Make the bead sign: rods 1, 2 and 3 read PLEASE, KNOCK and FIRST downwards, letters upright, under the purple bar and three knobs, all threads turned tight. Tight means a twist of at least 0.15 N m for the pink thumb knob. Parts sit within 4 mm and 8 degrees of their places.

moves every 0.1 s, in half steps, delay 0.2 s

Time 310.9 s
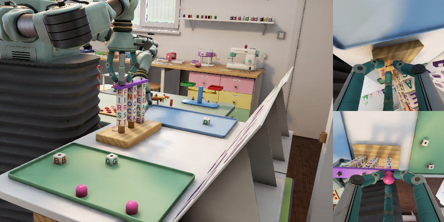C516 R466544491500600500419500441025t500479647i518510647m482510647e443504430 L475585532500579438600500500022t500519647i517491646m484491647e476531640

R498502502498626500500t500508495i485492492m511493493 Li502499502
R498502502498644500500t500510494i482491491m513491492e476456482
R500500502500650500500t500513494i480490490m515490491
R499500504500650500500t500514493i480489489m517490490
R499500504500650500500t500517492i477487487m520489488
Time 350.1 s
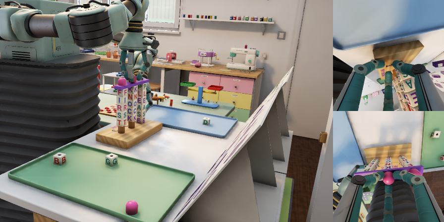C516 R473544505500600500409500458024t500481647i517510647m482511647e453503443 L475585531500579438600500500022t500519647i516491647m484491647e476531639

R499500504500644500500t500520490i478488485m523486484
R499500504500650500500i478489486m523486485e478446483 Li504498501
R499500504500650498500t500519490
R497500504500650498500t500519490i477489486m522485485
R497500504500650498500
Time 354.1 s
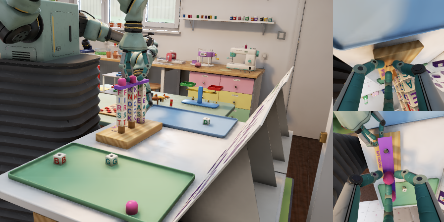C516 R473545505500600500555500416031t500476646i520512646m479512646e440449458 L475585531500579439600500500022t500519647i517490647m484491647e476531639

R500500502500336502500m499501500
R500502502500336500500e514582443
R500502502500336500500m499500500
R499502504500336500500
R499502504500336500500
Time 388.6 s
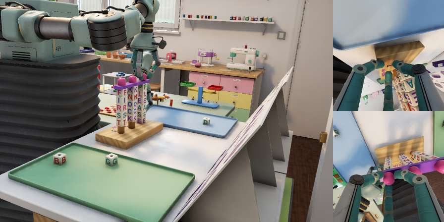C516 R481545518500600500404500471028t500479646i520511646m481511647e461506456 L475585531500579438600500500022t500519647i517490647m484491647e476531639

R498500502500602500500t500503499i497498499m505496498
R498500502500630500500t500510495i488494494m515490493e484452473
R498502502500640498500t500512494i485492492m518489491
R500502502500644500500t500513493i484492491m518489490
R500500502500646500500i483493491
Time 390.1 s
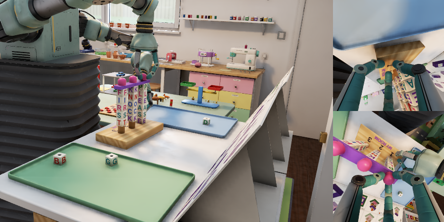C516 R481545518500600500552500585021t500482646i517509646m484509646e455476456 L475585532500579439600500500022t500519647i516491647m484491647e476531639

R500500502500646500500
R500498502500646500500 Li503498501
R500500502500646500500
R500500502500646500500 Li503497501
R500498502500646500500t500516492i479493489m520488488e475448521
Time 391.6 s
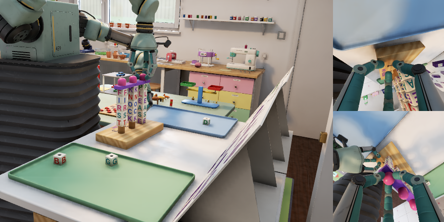C516 R481545518500600500486500401021t500483646i517509646m484509647e443444479 L475585531500579438600500500022t500519647i516490647m484491647e476531639

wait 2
Rt500507497i491497496m510495495
R500500502500496500500t500501500i498499500m502499500 Li504500501
R500500502500494500500t500499500i501501500m499500500
R500500502500486500500t500497500i502501500m498501500
R500502502500446500500t500497499i503502499m497502499
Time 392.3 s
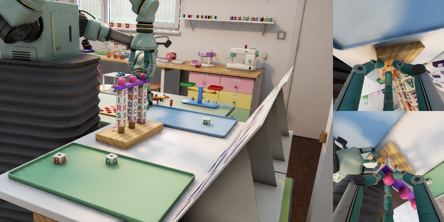C516 R481545518500600500482500402022t500482646i517510646m483509647e443444479 L475585531500579438600500500022t500519647i516490646m484491647e476531639

R500502502500400500500t500495500i504503500m496503500
R500502502500362500500t500495500i503502500
R502500500500344498500i502501501m498502500
R502500500500338498500
R502500502500336500500
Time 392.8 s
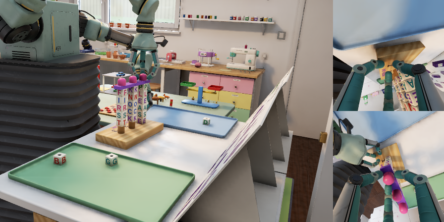C516 R481545518499600500515500401031t500477646i521512646m479512647e446449473 L475585531500579438600500500022t500519647i517490646m484491647e476531639

R499502504500336500500
R499502504500336500500
R500502502500336500500
R500500502500336500500i501500500
R500500502500336500500
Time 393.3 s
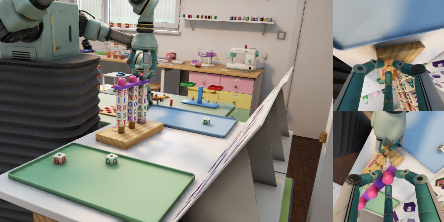C516 R481545518500600500598500479035t500474646i522513647m478513647e451462462 L475585531500579438600500500022t500519647i517490646m484491647e476531639

R500500502500336500500e514580460
R498502502500336500500 Li503500502
R498502502500336500500
R500502502500336500500
R499502504500336500500
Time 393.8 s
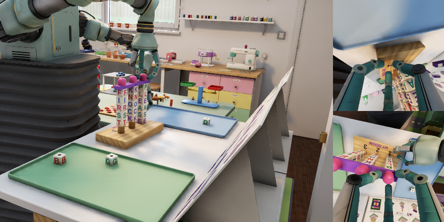C516 R481545518500600500570500572036t500474646i523513647m478513647e455476456 L475585531500579438600500500022t500519647i517490646m484491647e476531639

R499502504500336500500e509574481 L500504502
R499502504500336500500 L500506502
R498502502500334498500e508578489 L500508502
R498502502500334498500 Li504499501
R498502502500334500500 L500510502
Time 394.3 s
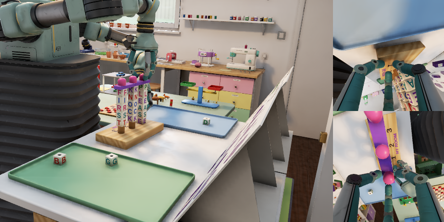C516 R481545518499600500466500594036t500474646i523513647m478513647e458490454 L475585532500579439600500500022t500519647i516491647m484491647e476531639

R500502502498336500500e504570499 L500510502
R499500504498336500500 L498510502
R499502504500344500500 L500510502i506498502
R500500502500386500500 Li508498502
R500502502500434500500 Li509497503
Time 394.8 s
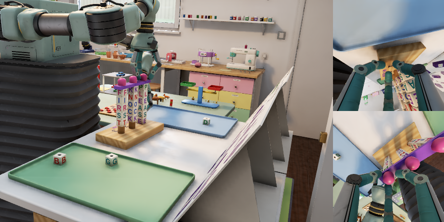C516 R481545518500600500400500499036t500474646i523513647m478513647e461503456 L475586532500579439600500500020t500519647i514492645m484491647e476531639

L498508500
Li510497504
L498508502i511497504
Li512496504
Rt500504500i496498500m504498500 Li512496505
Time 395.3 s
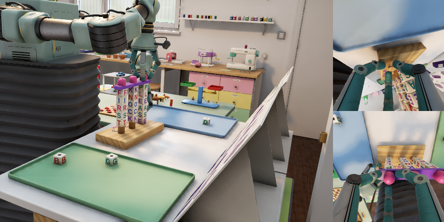C516 R481545518500600500413500451036t500474646i523513647m478513647e461508457 L475586532500579438600500500020t500519647i513492645m484491647e476531639

R499500504500502500500i495498500m505497500 Li513496505
R499500504500504500500t500504500i495498500 Li514496505
R499500504500506500500t500504500i495497500m505497500
R498502502500512500500t500504501i500500499e491486478 Li515495505
R498502502500546500500t500501500i497498499m501499499e488464474 Li516495505
R497502504500586500500t500504498i490495496m508496496 Li516495506
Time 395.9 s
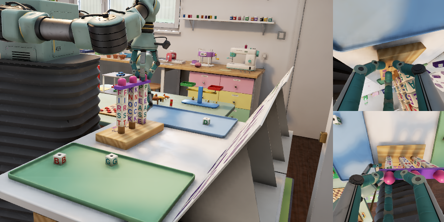C516 R481545518500600500412500452026t500479646i519511647m482510647e461508457 L475586531500579438600500500020t500519647i513491645m484491647e476531639

R499502504500618500500t500509495i484492493m513493493 Li517495506
R499500504500632498500t500511494i484492492m514491492 Li517495506
R500500502500636498500t500512494i483491491m514491492 Li517495505
R500500502500638500500t500512494i482491490m515490491 Li518495505
R500500502500640500500t500514493i480490489m517490490e481446479
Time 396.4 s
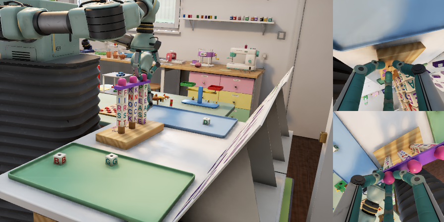C516 R481545518500600500400500504021t500481646i518509647m485509646e460498455 L475586531500579438600500500021t500519647i514491646m484491647e476531639

R499500504500640500500t500515492i479489488m518489489 Li519495505
R499500504500640500500t500516492i479488488m519489488
R499498504500640500500m520489488
R497498504500640500500t500517491i478487486m520489487e481454489 Li520495505
R497498504500640500500
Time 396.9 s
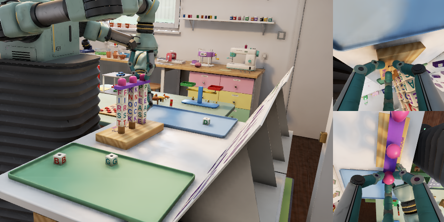C516 R481545518500600500445500583021t500481646i517509646m485508646e458486455 L475586531500579438600500500021t500519647i515491646m484491647e476531639

R497500504500638500500t500518491i477487486m521488487
R499500504500638500500t500518490i476487485m521488486e480452495 Li520495505
R499500504500640500500t500519490i476486485m522487486 Li521495505
R499500504500638500500t500521488i474485482m524486483
R499498504500626500500
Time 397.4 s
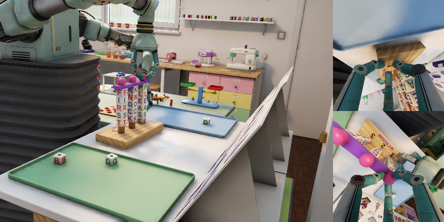C516 R481545518500600500527500596020t500481646i517509646m485508645e455476456 L475585531500579438600500500021t500519647i515490646m484491647e476531639

R499498504500612500500
R499498504500602500500i475484483 Li521495505
R499498504500596500500
R499498504500596500500
R499498506500594500500
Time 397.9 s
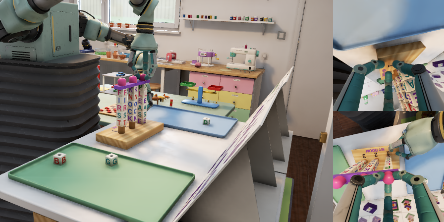C516 R481545517500600500593500536020t500481646i516509646m485507645e452466460 L475585531500579438600500500022t500519647i516490646m484491647e476531639

R499498506500594500500
R499498506500592500500 Li521495505
R501500504500576498500i473486482m523484483
R501498504500558498500 Li522495505
R499498504500542500500i471488482m521481484
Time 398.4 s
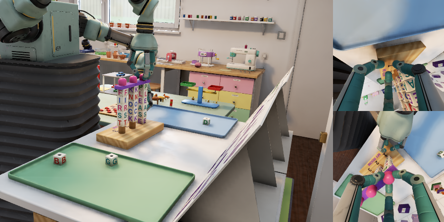C516 R481545517500600500596500473020t500482645i518507646m487510645e450458465 L475585531500579438600500500022t500519647i516491646m484491647e476531639

R499498506500534500500e494498489
R499502504500496500500e495504481 L500502502
Ri470489482m520480484
hold
Li519495504
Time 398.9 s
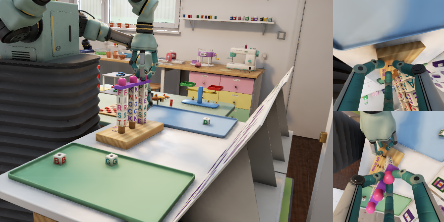C516 R481545517500600500584500446020t500482645i519506646m487510645e449455467 L475585531500579438600500500022t500519647i517491647m484491647e476531639

hold
Li517495504
Rm520480483 Li516495503
R500500502500508500500 Li515495503
R500500502500518500500e494502483 Li514495503
R500500502500520500500 Li513495503
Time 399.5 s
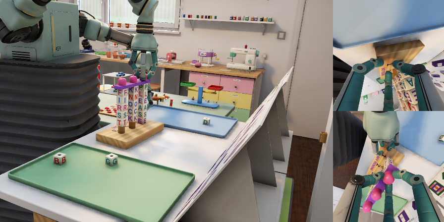C516 R481545517500600500588500453020t500481645i518508646m486509645e449455466 L476584531500579438600500500024t500519647i520491648m484491647e476530639

Ri470490481 Li512495503
hold
Rm520480484 Li511494503
Li510494503
L497508504
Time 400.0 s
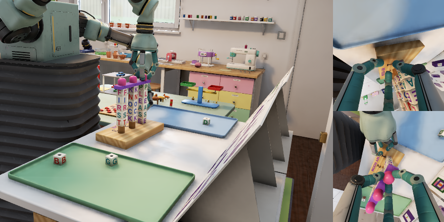C516 R481545517500600501584500446020t500481645i518507646m486508645e448455466 L476585531500579438600500500024t500519647i520491648m484491647e476530639

L500502502i509494503
Ri469492482m519479484
Li508494503
Li507495502
Li506495502
L500502502i505496502
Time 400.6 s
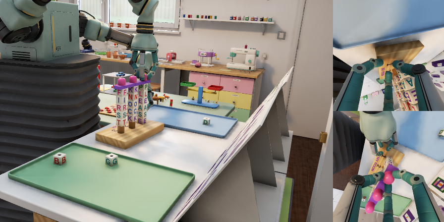C516 R481545517500600501584500446020t500481645i518507646m485507645e448455466 L476584531500579439600500500025t500519647i520490648m484491647e477530639

Ri469491481m522484484 Li504496501
Li503497501
Li502498501
Li501499501
Li501499500
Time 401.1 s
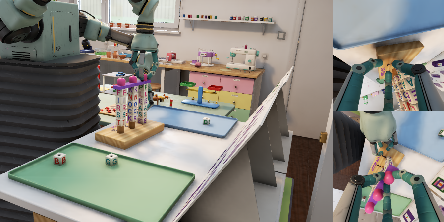C516 R481545517500600501584500446020t500482645i517508646m484505645e448455466 L476584531500579439600500500025t500519647i521488648m484491647e477530639

Ri470489481m523485485 Li500499500
Li499500500
Li499501500
Rt500511495i484494492m512492493 Lt500509500i507497499m493496500
Rt500499500i500499500m501500500 Lt500517500i513493499m485491500
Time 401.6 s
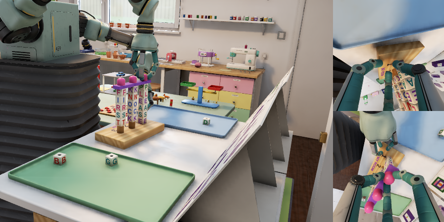C516 R481545517500600500584500446020t500482645i517509646m484505645e448455466 L476584531500579439600500500025t500519647i520488648m484491647e477530639

Rt500498500i501500500m499500500 Lt500517500i514492499m485491500
Rt500497500i502501500m498501500 Li514492500
R497498504t500497500i502502500m497501500 L497498506i513493500
R498490502t500492501i507505500m492505500 L495492505i513494501m498499500
R498472502t500484501i513509500m485511500 L496470514i502500500
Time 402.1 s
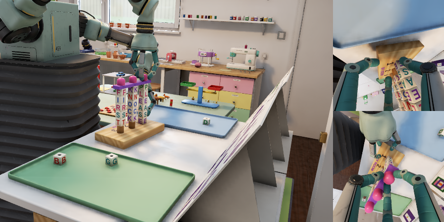C516 R481545517500600501584500445025t500480645i520510647m482507646e448455466 L476584531500579438600500500053t500537647i526484645m469482647e477530639

R498450500 L500444528i497502501
R488442486m492508501 L509422552
R469446461i503502500 L520412572
R449462432498498500500 L532410587i498501500
R432480407t500499500 L541414595
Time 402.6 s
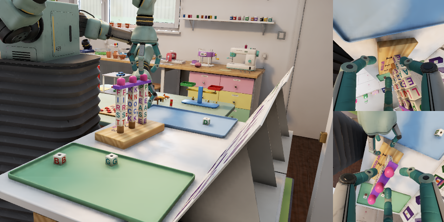C516 R481539517500600501584500445057t500464646i532518647m468517646e446452466 L476577535500579438600500500061t500538647i534480647m468481647e476525643

R424492394498496500500 L542424587
R421498390500496500500 L534442570
R421498390500496500500e406528367 L521462548
R421496390500496502500e400544364 L512480528
R421492390e391550371
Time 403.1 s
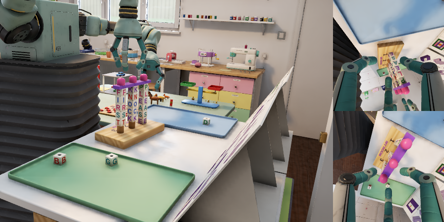C516 R469534499501600500585499447060t500462646i533519647m467519647e432448449 L483561551500579438600500500059t500538647i533481647m468481647e468512658

R421490390498496502500e380552380
R421486392498496500500e375566385
R422484396e372572395
R432486409e385576411
R447488430500498502500e409568432
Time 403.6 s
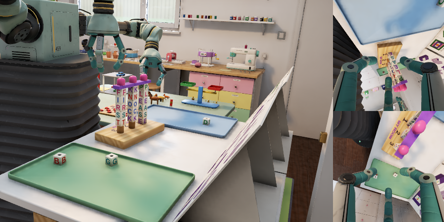C516 R454532477501600501586500449060t500462646i533519647m467519647e412456426 L485558554500579438600500500059t500538647i533481647m468481647e466510660

R466494455e440556455
Re464538473
hold
R498498502498500500500
hold
